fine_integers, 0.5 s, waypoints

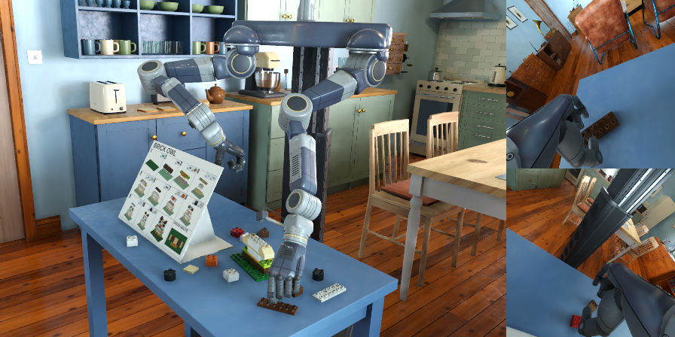R 234 -183 187, 0 0 -100, -81 59 0, 26, tips 16 19 107, 16 76 108, 6 44 74, -10 40 66, -21 39 60. L 632 115 25, 0 0 -100, -100 5 0, 23, tips 16 -20 106, 16 -74 107, 6 -43 74, -10 -40 66, -21 -40 59. Base. Camera 1590 371 641, -91 -31 -28, -34 94 3
23384,-18328,18737,14216,-27997,5,2614,1618,1856,10677,1636,7570,10759,649,4371,7436,-957,4043,6566,-2104,3878,5974,63210,11550,2520,-21599,22801,-37,2308,1603,-2041,10601,1647,-7372,10708,648,-4325,7364,-1010,-4039,6558,-2114,-3954,5925,0,0,0

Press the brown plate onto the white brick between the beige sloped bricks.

23394,-18311,18747,14234,-28036,-87,2632,1625,1765,10673,1581,7612,10777,650,4373,7447,-966,4154,6408,-2081,3870,5978,63022,11482,-480,-21601,22782,-88,2358,1603,-1956,10599,1650,-7353,10810,649,-4317,7419,-1013,-4040,6605,-2114,-3854,5925,-9,32,2
